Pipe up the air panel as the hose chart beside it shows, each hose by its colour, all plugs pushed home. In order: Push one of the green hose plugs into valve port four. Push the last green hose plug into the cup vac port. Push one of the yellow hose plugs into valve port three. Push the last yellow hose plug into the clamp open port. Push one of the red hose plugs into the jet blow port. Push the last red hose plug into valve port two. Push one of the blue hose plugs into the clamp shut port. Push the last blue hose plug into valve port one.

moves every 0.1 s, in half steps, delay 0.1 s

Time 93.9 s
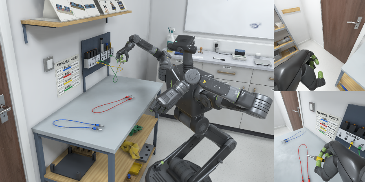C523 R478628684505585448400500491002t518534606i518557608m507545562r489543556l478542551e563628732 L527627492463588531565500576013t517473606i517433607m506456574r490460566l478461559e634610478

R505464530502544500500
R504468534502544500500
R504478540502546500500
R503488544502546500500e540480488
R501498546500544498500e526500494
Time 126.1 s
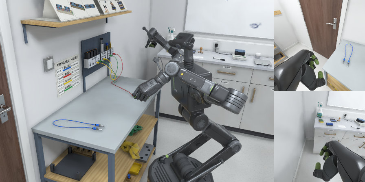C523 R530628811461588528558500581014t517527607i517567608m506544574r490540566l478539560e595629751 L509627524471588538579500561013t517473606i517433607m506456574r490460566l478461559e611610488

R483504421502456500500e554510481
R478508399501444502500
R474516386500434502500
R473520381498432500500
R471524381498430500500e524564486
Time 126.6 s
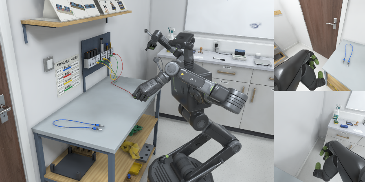C523 R525631787452587509518500598014t517527607i517567608m506544574r490540566l478539560e607635746 L510627524470588538579500561013t517473606i517433607m506456574r490460566l478461559e611610488

R472526385500432502500e518566486
R469530387500432502500e514566487
R471532389500432502500e514554485
R469536387498430501500e503554488
R471536389498432501500e501552490
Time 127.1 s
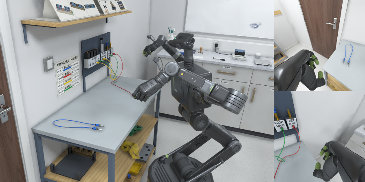C523 R519639759454587483464499593014t517527607i517567608m506544574r490540566l478539560e610649743 L510627524471588538579500561013t517473606i517433607m506456574r490460566l478461559e611610488

R469540389498432500500e491546494
R469542389498430500500e489544495 L498500500
R469546389498430501500e487542495
R466546390498430501500e480536499
R468550391498432501500e473530501
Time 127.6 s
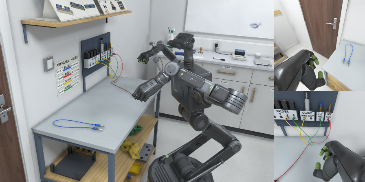C523 R514649732469586460420500560014t517527607i517567608m506544574r490540566l478539560e608659742 L510627524470588538579500561013t517473606i517433607m506456574r490460566l478461559e611610488

R468552393498432500500e469526507
R468558393498432500500e463524509
R467558395498432501500e464502513
R467564396498432501500
R468566399498432500500
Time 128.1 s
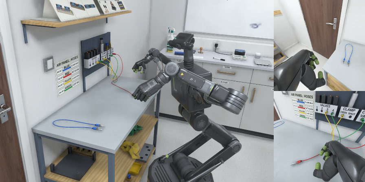C523 R508663707496586449400500509014t517527607i517567608m506544574r490540566l478539560e600662744 L510628524471588538579500561013t517473606i517433607m506456574r490460566l478461559e611611488

R469574403498432500500
R471580410498434500500e430490525
R475588421498440501500e431490521
R478592434500450502500e434492516
R486580457500468500500
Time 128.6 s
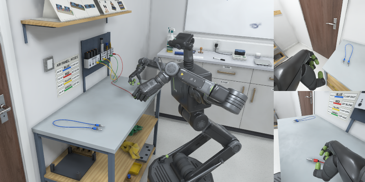C523 R504682686522585452409500459014t517527607i517567608m506544574r490540566l478539560e584660750 L509627524471588538579500561013t517473606i517433607m506456574r490460566l478461559e611610488

R492560475500482500500
R496534491
hold
hold
hold
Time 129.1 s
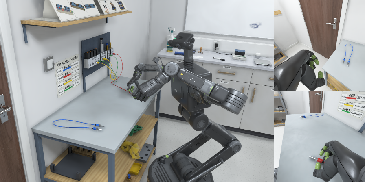C523 R503690683526585453412500452014t517527607i517567608m506544574r490540566l478539560e581659750 L509627524471588538579500561013t517473606i517433607m506456574r490460566l478461559e611610488

hold
hold
R500500502
hold
R500500502
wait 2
R493512496
R485526492
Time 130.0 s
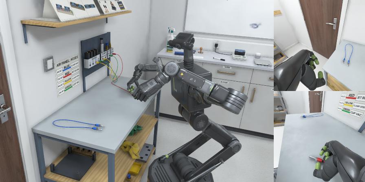C523 R503690683526585454412500452014t517527607i517567608m506544574r490540566l478539560e581659750 L509627524471588538579500561013t517473606i517433607m506456574r490460566l478461559e611610488

R484536492
R487534495
R495528497e496506499
R498522500
R500514500
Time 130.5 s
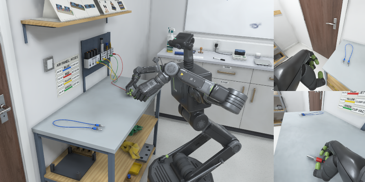C523 R500698682526585454412500452014t517527607i517567608m506544574r490540566l478539560e578658751 L509628524471588538579500561013t517473606i517433607m506456574r490460566l478461559e611610488

hold
hold
Rt500503500i500497500
Rt501505500i501495500
Ri501495500
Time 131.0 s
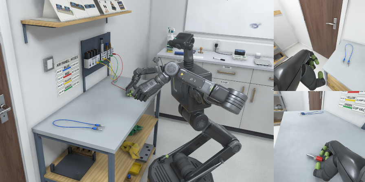C523 R500699682526585454412500452010t517529607i517565608m506544574r490540566l478539560e579658751 L509627524471588538579500561013t517473606i517433607m506456574r490460566l478461559e611610488

Rt500503500i501495500
Rt500502500i501495500
Ri500495500
Rt500502500i500495500
Rt500500499i500498499
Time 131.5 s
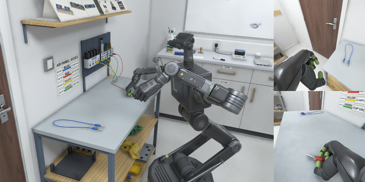C523 R500699682526585454412500452004t518532607i518558609m506544574r490540566l478539560e579658751 L509627524471588538579500561013t517473606i517433607m506456574r490460566l478461559e611610488

R498474500t500505497i501494497m500500499r500500499l501500498
R498432500t501509496i502491495m500500497r500500497
R498398500t501510496i502490495l501500497e491492504
R500390498m500500497r500500497e484492504
R500414498t501510496m500500497r500500497l501500498e481498501
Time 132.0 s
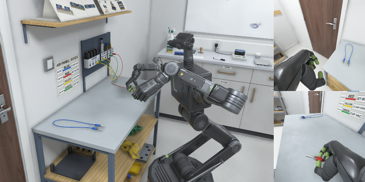C523 R500684682525585454412500452002t517533606i519556608m506544571r490540563l479539557e577657751 L509628524471588538579500561013t517473606i517433607m506456574r490460566l478461559e611610488

R500452498i501491495m500500497l501500498e487498501
Rm500500497r500500497l500500498e496498501
hold
R498500500t501509495m500500497r500501497l500500498
hold
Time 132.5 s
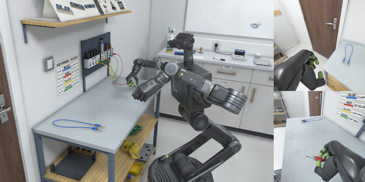C523 R500678682526585454412500452001t517534607i518556608m506544566r490540559l479539554e576657751 L509628524471588538579500561013t517473606i517433607m506456574r490460566l478461559e611610488

Rm500500497r500501498l500501498
hold
hold
R496488501500510502500m500501499r499501499l500501499
R493478504501524502500
R484464506501540504500
